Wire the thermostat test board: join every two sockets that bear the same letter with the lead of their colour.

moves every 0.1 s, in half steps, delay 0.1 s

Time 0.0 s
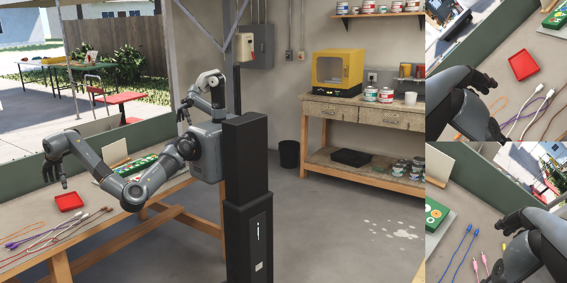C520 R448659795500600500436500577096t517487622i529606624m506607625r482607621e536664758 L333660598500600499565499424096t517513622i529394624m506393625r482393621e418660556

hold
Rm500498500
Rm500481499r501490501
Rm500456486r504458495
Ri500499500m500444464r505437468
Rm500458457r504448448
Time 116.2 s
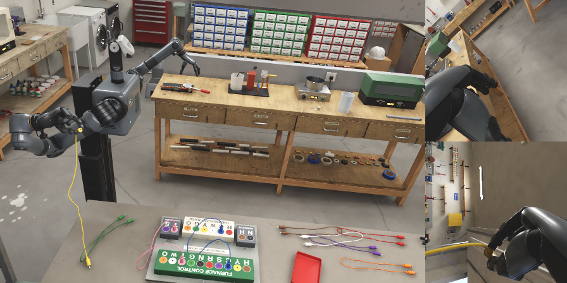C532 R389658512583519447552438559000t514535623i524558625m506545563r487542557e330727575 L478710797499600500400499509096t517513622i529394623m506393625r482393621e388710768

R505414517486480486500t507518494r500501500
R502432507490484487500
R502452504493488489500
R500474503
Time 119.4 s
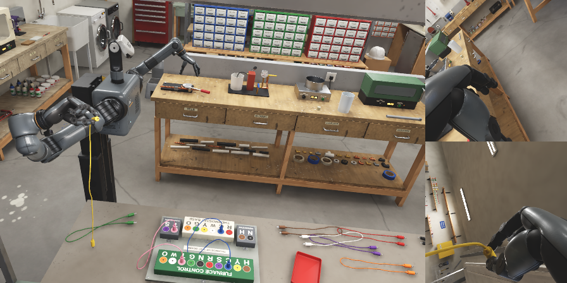C532 R412636487595518474531425559001t515534624i525558625m506545563r486543556e343707537 L478710797499600500400499509096t517513622i529394623m506393625r482393621e388710768

R499500502
hold
hold
hold
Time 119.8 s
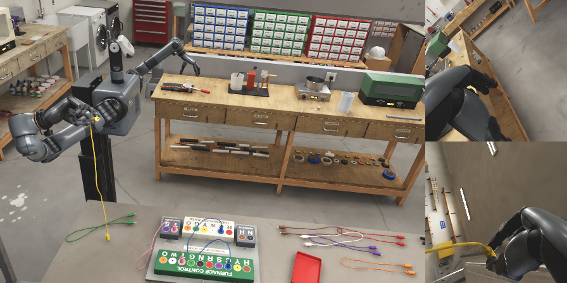C532 R412636487595518474531425559001t515534624i525558625m506545563r486543556e343707538 L478710797499600500400499509096t517513622i529394623m506393625r482393621e388710768

hold
hold
hold
hold
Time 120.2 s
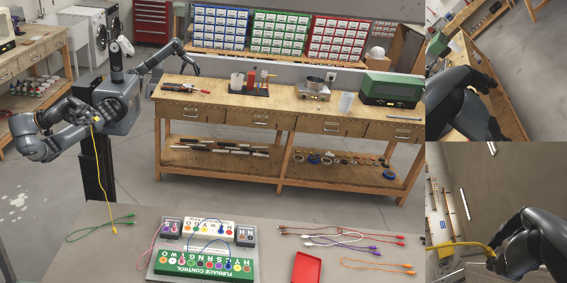C532 R412636487595518474531425559001t515534624i525558625m506545563r486543556e343707538 L478710797499600500400499509096t517513622i529394623m506393625r482393621e388710768

hold
hold
hold
hold
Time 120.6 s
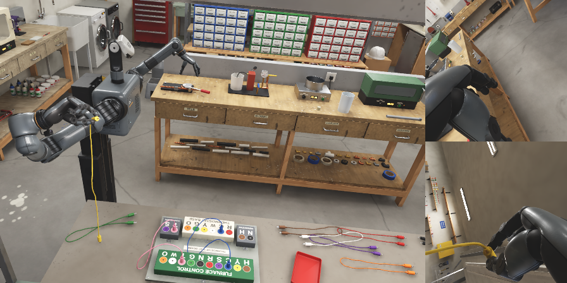C532 R412636487595518474531425559001t515534624i525558625m506545563r486543556e343707538 L478710797499600500400499509096t517513622i529394623m506393625r482393621e388710768

hold
hold
hold
hold
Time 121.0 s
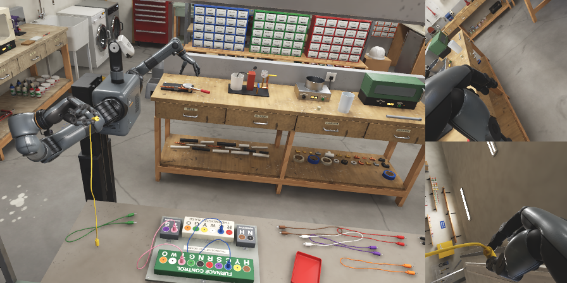C532 R412636487595518474531425559001t515534624i525558625m506545563r486543556e343707538 L478710797499600500400499509096t517513622i529394623m506393625r482393621e388710768

hold
hold
hold
hold
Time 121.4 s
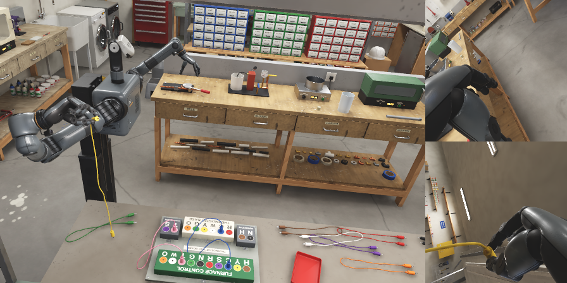C532 R412636487595518474531425559001t515534624i525558625m506545563r486543556e343707538 L478710797499600500400499509096t517513622i529394623m506393625r482393621e388710768

hold
hold
hold
hold
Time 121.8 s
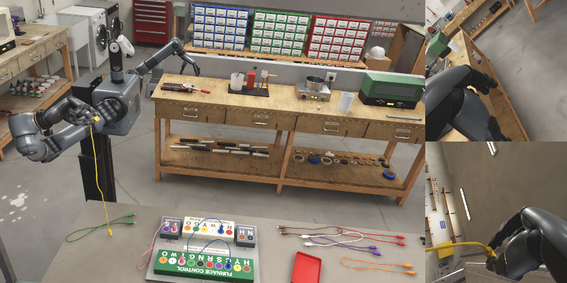C532 R412636487595518474531425559001t515534624i525558625m506545563r486543556e343707538 L478710797499600500400499509096t517513622i529394623m506393625r482393621e388710768

hold
hold
hold
hold
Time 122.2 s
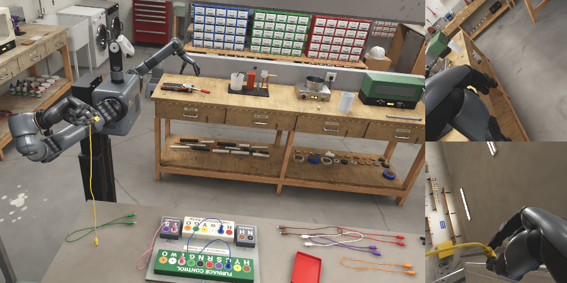C532 R412636487595518474531425559001t515534624i525558625m506545563r486543556e343707538 L478710797499600500400499509096t517513622i529394623m506393625r482393621e388710768

hold
hold
hold
hold
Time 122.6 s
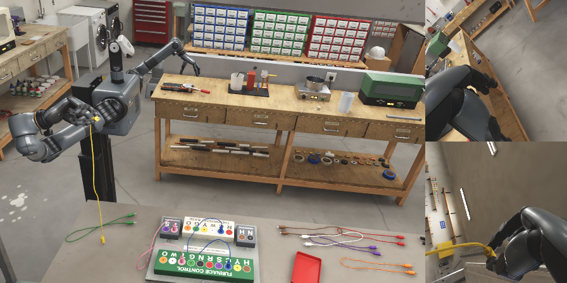C532 R412636487595518474531425559001t515534624i525558625m506545563r486543556e343707538 L478710797499600500400499509096t517513622i529394623m506393625r482393621e388710768

hold
hold
hold
hold
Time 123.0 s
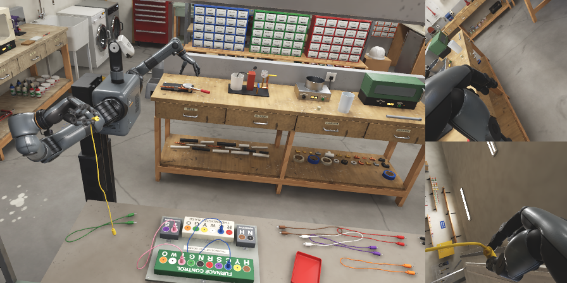C532 R412636487595518474531425559001t515534624i525558625m506545563r486543556e343707538 L478710797499600500400499509096t517513622i529394623m506393625r482393621e388710768

hold
hold
hold
hold
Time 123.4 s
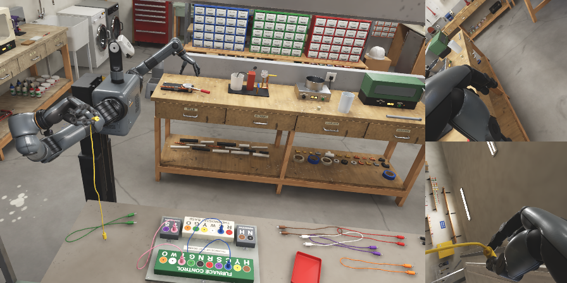C532 R412636487595518474531425559001t515534624i525558625m506545563r486543556e343707538 L478710797499600500400499509096t517513622i529394623m506393625r482393621e388710768

hold
Rt502509497
hold
hold
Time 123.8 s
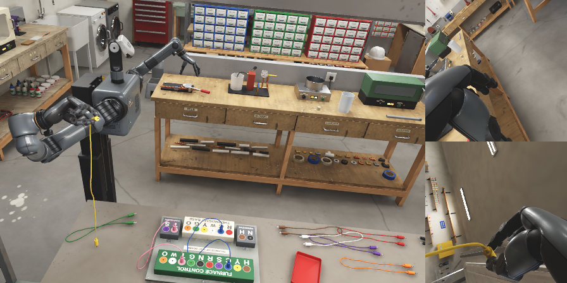C532 R412636487595518474531425559001t515534624i525558625m506545563r486543556e343707538 L478710797499600500400499509096t517513622i529394623m506393625r482393621e388710768

hold
hold
hold
hold
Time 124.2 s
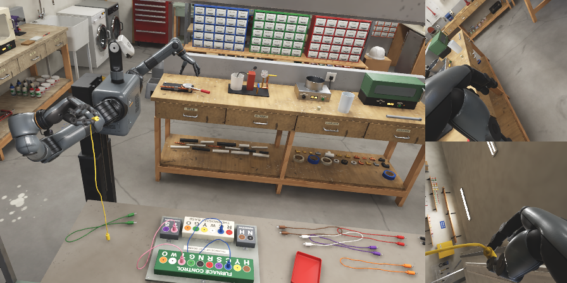C532 R412636487595518474531425559001t515534623i524558625m506545563r486543556e343707538 L478710797499600500400499509096t517513622i529394623m506393625r482393621e388710768

hold
hold
hold
hold
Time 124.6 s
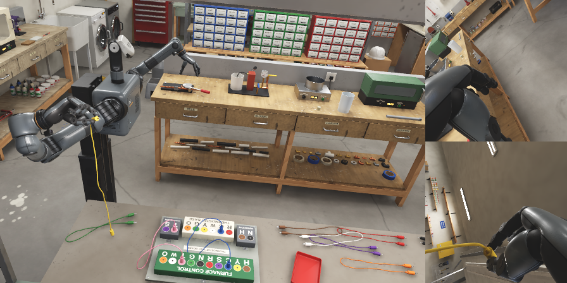C532 R412636487595518474531425559001t515534623i524558625m506545563r486543556e343707538 L478710797499600500400499509096t517513622i529394623m506393625r482393621e388710768

hold
hold
hold
hold
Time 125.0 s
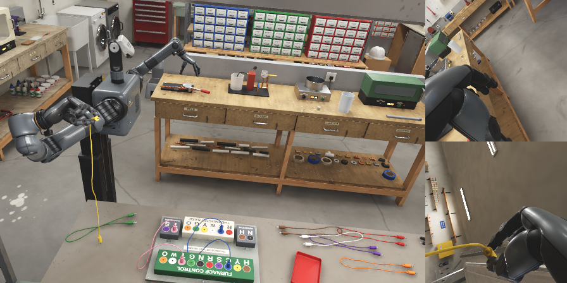C532 R412636487595518474531425559001t515534623i524558625m506545563r486543556e343707538 L478710797499600500400499509096t517513622i529394623m506393625r482393621e388710768

hold
R514522501508496506500
R532546505515490517500
R551576507521486528500e504510501
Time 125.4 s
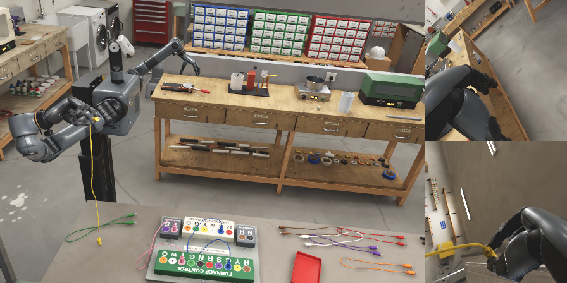C532 R413637487595520475531424557001t515534623i524558625m506545563r486543556e343707538 L478710797499600500400499509096t517513622i529394623m506393625r482393621e388710768

R565598512526482534500e511512496
R571610514531480538500t503509498i499489496e507504495
R568612514531480541500t503511497i499487495r500500501e513504490
R556610520533480545500t504513496i499485494e513496487
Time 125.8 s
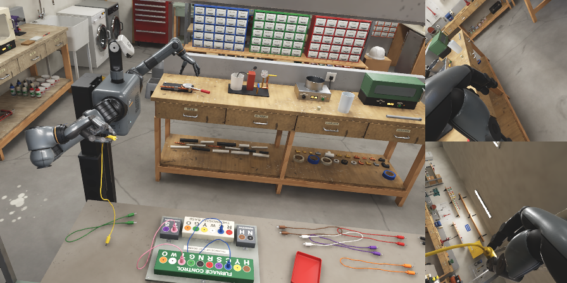C532 R426658490589545493542423547001t515534623i524558625m506545563r486543556e344708537 L478710797499600500400499509096t517513622i529394623m506393625r482393621e388710768

R547610525537480550500t504515495i499484493e516498487
R539612529538482554500t504517495i498483493e510488488
R537608530538482554500t505519494i499481492e517488483
R534606528534484556500e523484478
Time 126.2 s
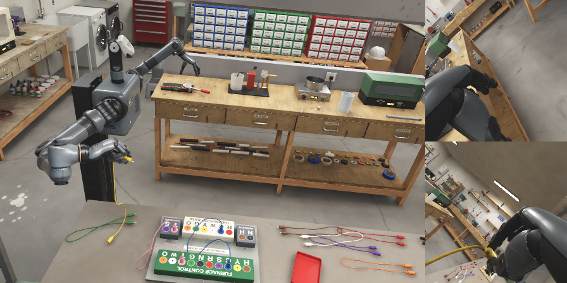C532 R436683496567571521563431535000t514534623i524557625m506545563r486543557e347708535 L478710797499600500400499509096t517513622i529394623m506393625r482393621e388710768

R534604525530486558500e524470473
R533606526528486561500e532470470
R533610526524488563500e544482468
R534614528518490564500e550478466
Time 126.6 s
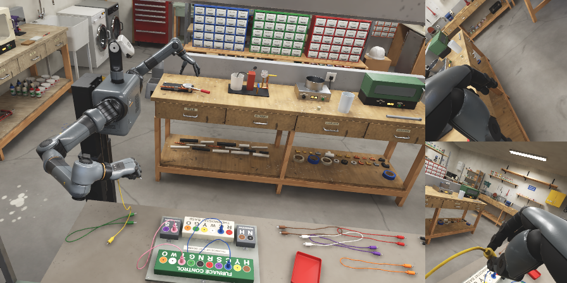C532 R442707503528584547584455529000t514535623i524557625m506545563r486543557e352703529 L478710797499600500400499509096t517513622i529394623m506393625r482393621e388710768

R533620526512490564500
R531624528509492562500
R530626527507496558500
R521614522506500543500
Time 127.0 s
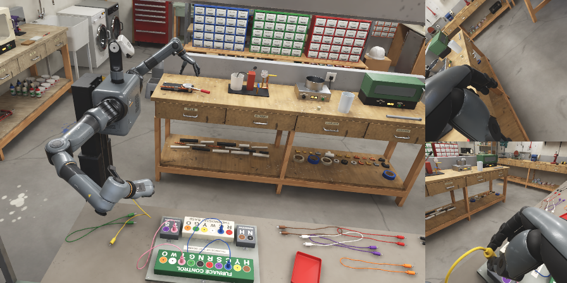C532 R448733509485580558594494533000t514535623i524557625m506545563r486543557e364697522 L478710797499600500400499509096t517513622i529394623m506393625r482393621e388710768

R515596517506504528500
R510574513505504517500
R507552508504504511500
R503528505501502506500
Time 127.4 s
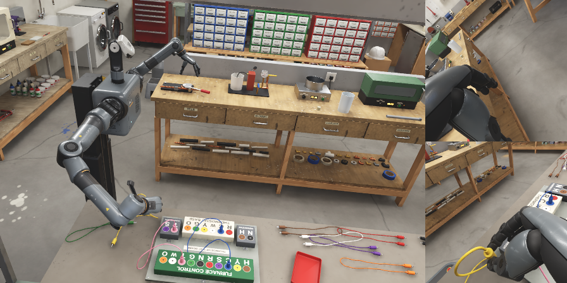C532 R451753514466571562593516533000t514535623i524557625m506545563r486543557e375698519 L478710797499600500400499509096t517513622i529394623m506393625r482393621e388710768

Rt506516495i498484493
Rt506510498i499489496r500500499
Rt506508498i499491497
hold
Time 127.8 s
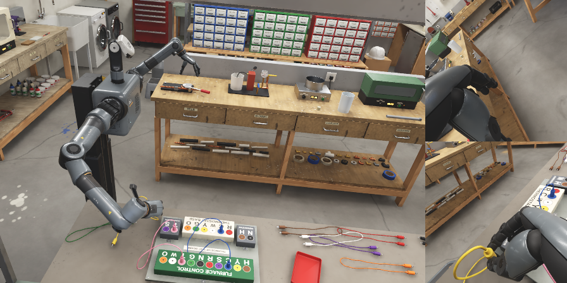C532 R452757514465570563593518532000t514534623i524557625m506545563r486543557e376699519 L478710797499600500400499509096t517513622i529394623m506393625r482393621e388710768

Rt504510497
Rt502510497 B507500500
B518500500
B531500500
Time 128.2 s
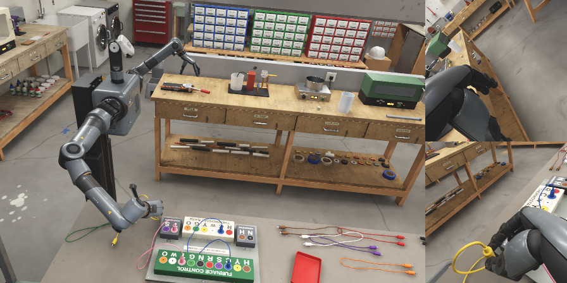C532 R452757514465570562593518532002t516533624i524558625m506545563r486543556e377699519 L478710797500600500400500509096t517513622i529394623m506393625r482393621e389710768

B542500501
B551500501
B558500501
B563500500
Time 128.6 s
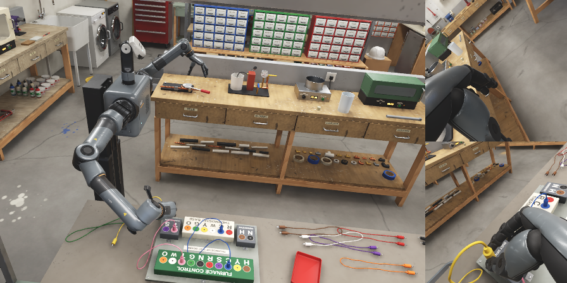C532 R469757513465570562593518532001t516534624i524558625m506545563r486543556e394699517 L495710796500600500400500509096t517513622i529394623m506393625r482393621e406710767

B565500500
B564500500
B560500500
B554500500
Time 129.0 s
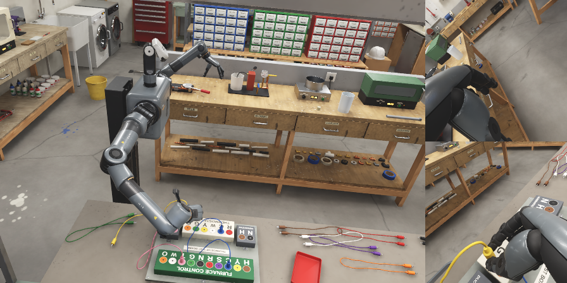C532 R497757510465570562593518532001t516534624i524558625m506545563r486543556e421699515 L523710793499600500400499509096t517513622i529394623m506393625r482393621e433710764

B546500500
B535500500
B523500500
B511500500
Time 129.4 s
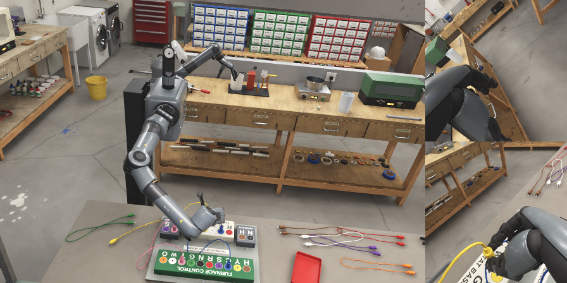C532 R518757508464570562593519532001t516534624i524558625m506545563r486543556e441699513 L544710791499600501400499509096t517513622i529394623m506393625r482393621e453710762

hold
hold
hold
hold
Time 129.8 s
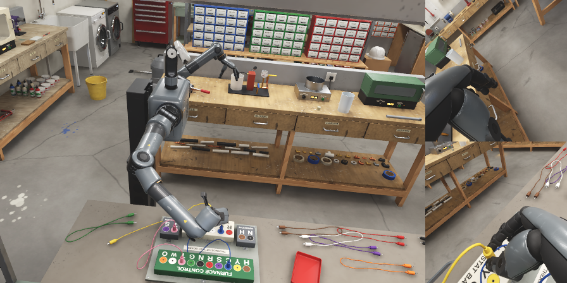C532 R520757508465570562593518532001t516534624i524558625m506545563r486543556e444699513 L545710791499600500400499509096t517513622i529394623m506393625r482393621e456710762

hold
hold
hold
hold
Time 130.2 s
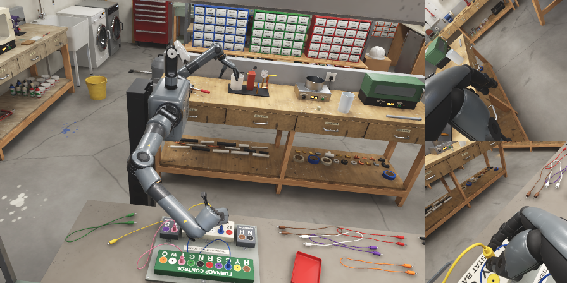C532 R520757508465570562593518532001t516534624i524558625m506545563r486543556e444699513 L546710791499600500400499509096t517513622i529394623m506393625r482393621e456710762

R500536500
R501574498
R504590498
R504582498t502511497i499489496
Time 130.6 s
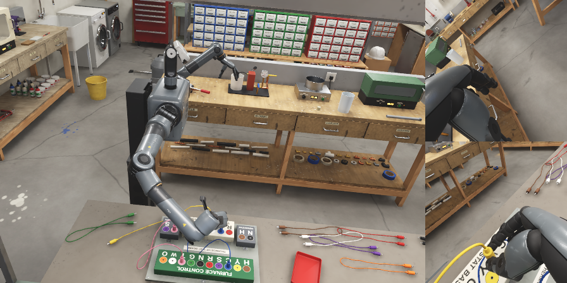C532 R520765508465570563593518532001t516534624i524558625m506545563r486543556e446703513 L545710791499600500400499509096t517513622i529394623m506393625r482393621e456710762

R501550498t502513496i499487495r500500501
R500516500t503515496i499485494
Rt503513496i499487495
R499498502t503509498i499491497
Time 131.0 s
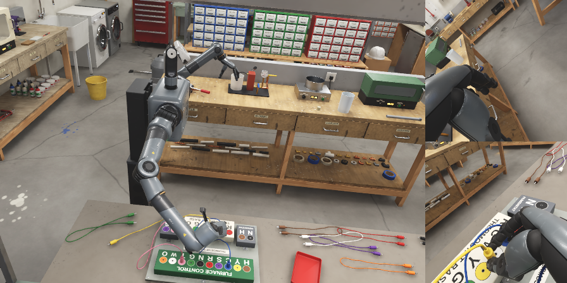C532 R520776508465569563593518532001t514534623i524558625m506545563r486543556e449710514 L546710791499600501400499509096t517513622i529394623m506393625r482393621e456710762

hold
hold
hold
hold
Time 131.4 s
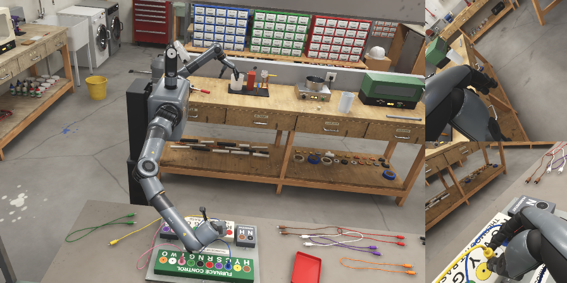C532 R520776508465570563593518532001t514534624i524558625m506545563r486543557e449710514 L546710791499600500400499509096t517513622i529394623m506393625r482393621e456710762

R495502503
R493504505499500502500
R492506507
R492504507499500504500
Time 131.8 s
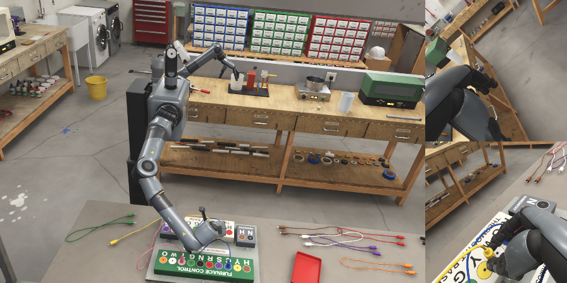C532 R519776508465570562593519532001t514534624i524558625m506545563r486543557e448709514 L546710791499600500400499509096t517513622i529394623m506393625r482393621e456710762

R492504507
R492504507497500503500
R492506507
R492504507499500502500
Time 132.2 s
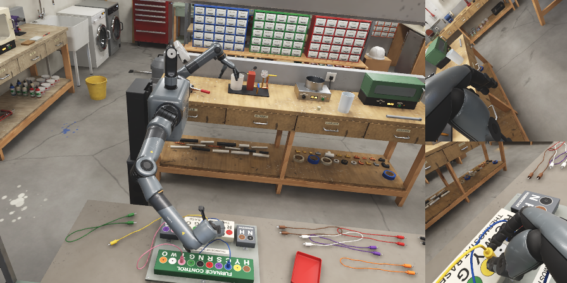C532 R518777510463570562592521532001t514534624i524558625m506545563r486543557e447708514 L546710791499600500400499509096t517513622i529394623m506393625r482393621e456710762

R492504507500500503500
R492504507499500504500
R492506507
R495506506499500502500t504509497i499490496
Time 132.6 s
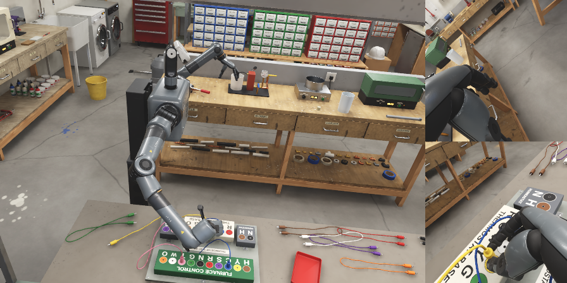C532 R516778511461569561592524532001t514534624i524558625m506545563r486543557e445708514 L546710791499600500400499509096t517513622i529394623m506393625r482393621e456710762

R497506503
R499508502
R500508500
R500506500
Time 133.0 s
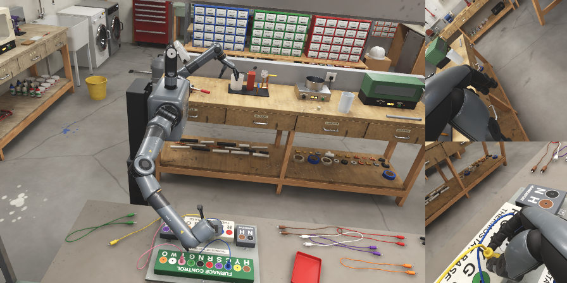C532 R515780512461569561592524531001t515534623i524557625m506545563r486543557e445708514 L546710791499600500400499509096t517513622i529394623m506393625r482393621e456710762

R500506500
R500506500
R500506500
R499508502
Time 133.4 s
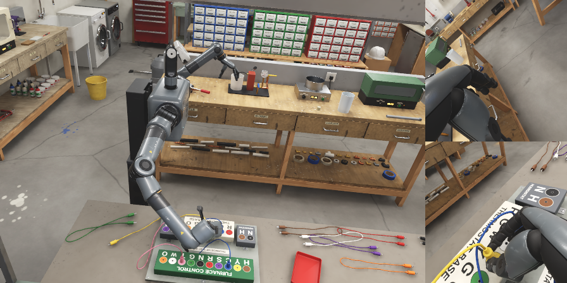C532 R515781512461569561592524531001t515533623i524557625m506545563r486543557e445708514 L546710791499600500400499509096t517513622i529394623m506393625r482393621e456710762

R499508502t503512497i499489496
R500498500t503515496i499487495
hold
hold
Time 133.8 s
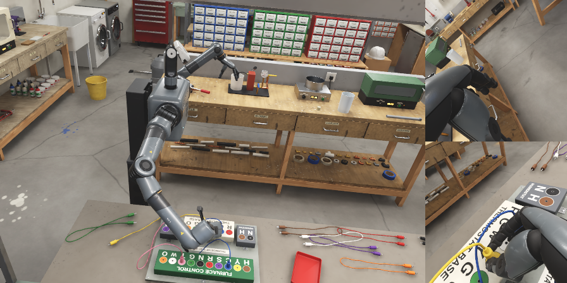C532 R515781512461569561592524531001t515534624i524557625m506545563r486543557e445709514 L546710791499600500400499509096t517513622i529394623m506393625r482393621e456710762

hold
hold
hold
R500500500t504509498i499491497r500500499
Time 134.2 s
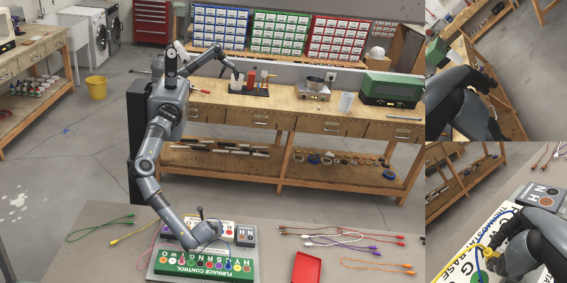C532 R515781512461569561592524531001t515534624i524557625m506545563r486543557e445709514 L546710791499600500400499509096t517513622i529394623m506393625r482393621e456710762

R500502500
R499504502
R499506502
Rt502511497i499490496
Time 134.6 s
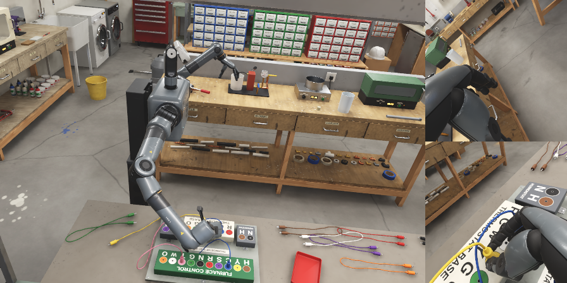C532 R515782512461569561592524531001t516534624i524558625m506545563r486543556e445709514 L546710791499600500400499509096t517513622i529394623m506393625r482393621e456710762

R497508500t502513496i499488495
R497510500t503515496i499487495r500500501
R499510502t504517495i499485494
R499510502t504518494i499484493
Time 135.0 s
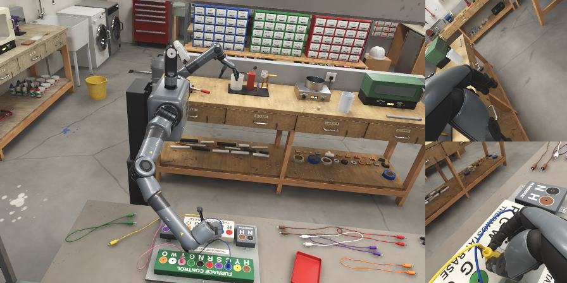C532 R515782512461569561592524532001t515533624i524557625m506545563r486543556e446709514 L546710791499600500400499509096t517513622i529394623m506393625r482393621e456710762

R500500500t504520493i499483493
Rt503520493
hold
hold
